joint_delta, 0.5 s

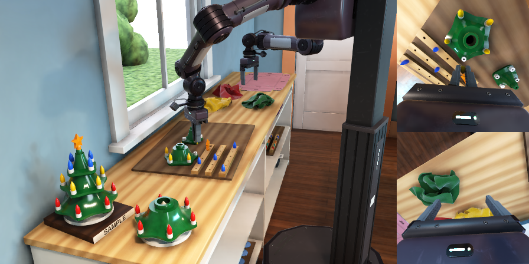R joints 29 6 14 63 -35 -93 19, 582 -310 165, 0 0 -100, 0 100 0, 110. L joints 51 62 -88 90 -56 -17 -3, 398 346 92, 0 0 -100, 91 -42 0, 12. Torso joints 890. Base. Camera -494 1368 626, 61 -71 -35, -77 -64 -4

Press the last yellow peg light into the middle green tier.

R500500500501500500500500 L492479494455518511467488 B500500500
